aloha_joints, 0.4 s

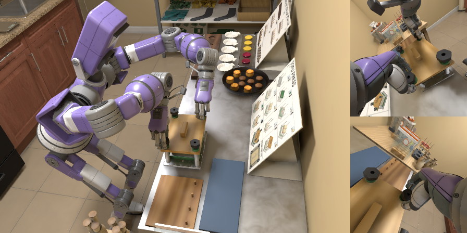R joints 155 31 -109 116 -74 114 -13, 427 -163 134, 0 0 -100, 1 -100 0, 42, tips 14 18 124, 24 75 125, 7 75 125, -10 40 64. L joints 133 32 -90 84 121 -68 -40, 537 18 134, 0 1 -100, 0 100 1, 43, tips 15 -18 124, 23 -76 125, 6 -76 125, -10 -40 64. Torso joints 335. Base. Camera 728 -914 936, -24 72 -65, 97 23 -10
[2.329, 0.550, -1.565, 1.470, 2.110, -1.186, -0.692, 0.45, 0.015, -0.018, 0.124, 0.023, -0.076, 0.125, 0.006, -0.076, 0.125, -0.010, -0.040, 0.064, 2.700, 0.545, -1.902, 2.033, -1.295, 1.981, -0.231, 0.44, 0.014, 0.018, 0.124, 0.024, 0.075, 0.125, 0.007, 0.075, 0.125, -0.010, 0.040, 0.064, 0.335, 0.000, 0.000, 0.000]

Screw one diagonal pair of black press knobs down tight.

[2.624, 0.613, -1.897, 1.829, 1.671, -0.841, 0.452, 0.45, 0.015, -0.018, 0.124, 0.023, -0.076, 0.125, 0.006, -0.075, 0.126, -0.010, -0.040, 0.066, 2.739, 0.740, -1.850, 2.331, -1.646, 1.805, -0.873, 0.44, 0.015, 0.018, 0.124, 0.024, 0.075, 0.125, 0.007, 0.075, 0.125, -0.010, 0.040, 0.066, 0.335, 0.000, 0.000, 0.000]
